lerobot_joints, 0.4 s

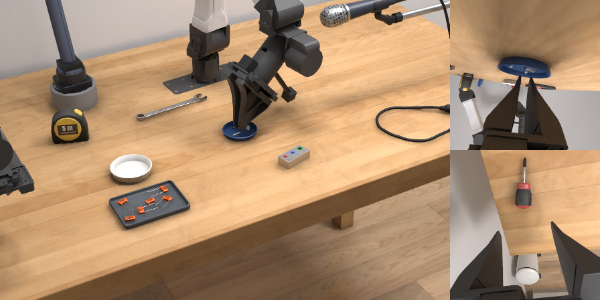R joints 1 30 69 86 91 2, 400 -297 113, -8 -3 -100, 1 100 -3, 75. L joints -8 3 130 51 41 -95, 316 236 27, 6 -75 -66, 100 8 0, 13. Camera 1432 -433 819, -73 41 -55, 51 86 -3
{"right_j1.pos": 1.0, "right_j2.pos": 30.4, "right_j3.pos": 68.8, "right_j4.pos": 85.7, "right_j5.pos": 91.4, "right_j6.pos": 1.5, "right_grip.pos": 100, "left_j1.pos": -8.2, "left_j2.pos": 3.3, "left_j3.pos": 129.7, "left_j4.pos": 50.8, "left_j5.pos": 41.1, "left_j6.pos": -95.1, "left_grip.pos": 17}

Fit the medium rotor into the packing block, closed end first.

{"right_j1.pos": 1.0, "right_j2.pos": 30.4, "right_j3.pos": 68.8, "right_j4.pos": 85.7, "right_j5.pos": 91.4, "right_j6.pos": 1.5, "right_grip.pos": 100, "left_j1.pos": -8.2, "left_j2.pos": 4.3, "left_j3.pos": 130.4, "left_j4.pos": 49.3, "left_j5.pos": 40.9, "left_j6.pos": -94.9, "left_grip.pos": 17}
